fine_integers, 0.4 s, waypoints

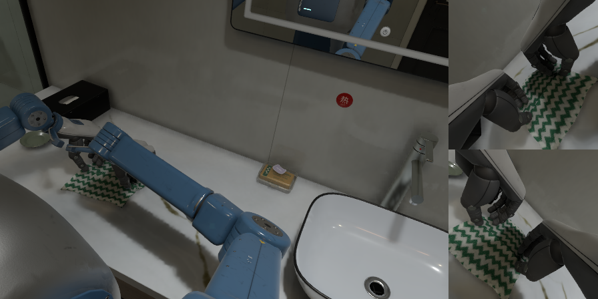R 661 275 34, 1 0 -100, 95 31 1, 23, tips 21 45 176, 29 88 178, 6 89 178, -18 86 172, -40 89 155. L 652 422 39, 0 1 -100, -96 27 0, 24, tips 21 -44 176, 30 -89 178, 6 -89 177, -18 -89 173, -39 -89 155. Camera 51 -279 811, 73 29 -62, 43 -90 9
66118,27503,3420,18326,25377,49,2260,2126,4462,17625,2946,8825,17785,592,8881,17799,-1763,8584,17227,-3954,8850,15529,65184,42183,3882,-18854,25001,164,2372,2124,-4412,17643,2967,-8916,17766,555,-8913,17724,-1766,-8875,17272,-3919,-8857,15509

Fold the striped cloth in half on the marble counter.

66436,27577,3579,18325,25382,44,2244,2134,4503,17619,2927,8901,17782,596,8803,17795,-1736,8882,17229,-3952,9194,15529,65259,42047,4029,-18862,25015,162,2528,2141,-4263,17643,2979,-8932,17771,561,-8949,17765,-1765,-8918,17281,-3887,-9254,15510
